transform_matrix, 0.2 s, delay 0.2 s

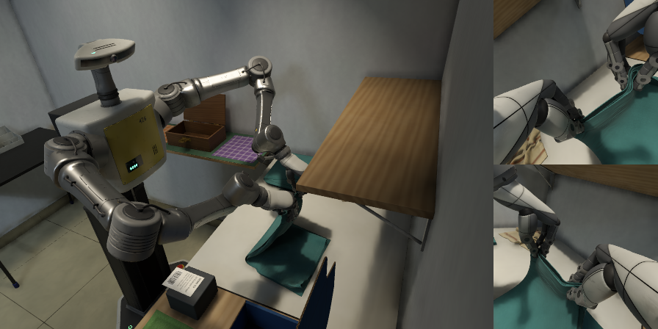R 629 103 189, 2 34 -94, 89 43 18, 1, tips 16 38 135, 25 54 136, 8 56 138, -11 52 132. L 631 229 188, 9 -3 -100, -99 10 -9, 0, tips 17 -42 134, 26 -56 136, 5 -54 137, -12 -52 132. Base. Camera 961 -674 904, -44 73 -52, 88 46 -10
right matrix: -0.460 0.888 0.022 0.629 0.837 0.425 0.343 0.103 0.295 0.176 -0.939 0.189; gripper: 0.001; thumb: 0.016 0.038 0.135; index: 0.025 0.054 0.136; middle: 0.008 0.056 0.138; ring: -0.011 0.052 0.132
left matrix: -0.101 -0.991 0.089 0.631 -0.995 0.099 -0.028 0.229 0.018 -0.091 -0.996 0.188; gripper: 0.000; thumb: 0.017 -0.042 0.134; index: 0.026 -0.056 0.136; middle: 0.005 -0.054 0.137; ring: -0.012 -0.052 0.132
base: 0.000 0.000 0.000

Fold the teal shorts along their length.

right matrix: -0.461 0.887 0.020 0.628 0.837 0.427 0.343 0.103 0.295 0.175 -0.939 0.189; gripper: 0.000; thumb: 0.022 0.081 0.113; index: 0.019 0.030 0.124; middle: 0.005 0.039 0.129
left matrix: -0.102 -0.991 0.087 0.631 -0.995 0.100 -0.027 0.230 0.018 -0.090 -0.996 0.189; thumb: 0.022 -0.082 0.113; index: 0.018 -0.030 0.123; middle: 0.005 -0.039 0.128
